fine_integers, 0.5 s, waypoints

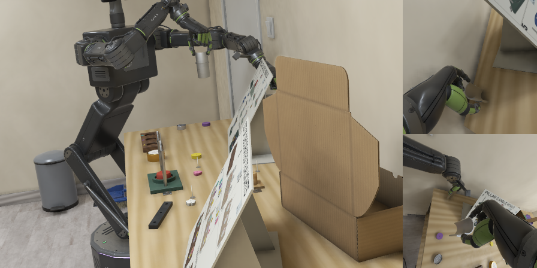R 504 -58 295, -1 -1 -100, 97 26 -1, 27, tips 15 17 124, 15 74 125, 6 45 63, -10 42 56, -22 41 51. L 714 87 99, 1 0 -100, -99 12 -1, 41, tips 15 -8 124, 15 -85 125, 7 -44 74, -10 -40 66, -22 -39 60. Base. Camera 1767 -1757 525, -59 77 -25, 81 58 -10
50406,-5801,29487,19112,24900,-244,2732,1465,1710,12424,1477,7389,12528,626,4495,6269,-1000,4225,5621,-2174,4141,5116,71367,8726,9851,-20879,23449,-90,4118,1520,-831,12421,1548,-8536,12539,660,-4360,7397,-1005,-4017,6604,-2157,-3882,5964,0,0,0

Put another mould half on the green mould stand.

50414,-5796,29513,19112,24900,-235,1216,1608,3089,12198,1713,6025,12285,626,4498,6261,-1047,4177,5668,-2110,4054,5180,71373,8754,9859,-20885,23449,-85,2893,1517,-1638,12424,1551,-7612,12540,658,-4360,7407,-1009,-4022,6549,-2135,-3879,5977,-24,-62,-5
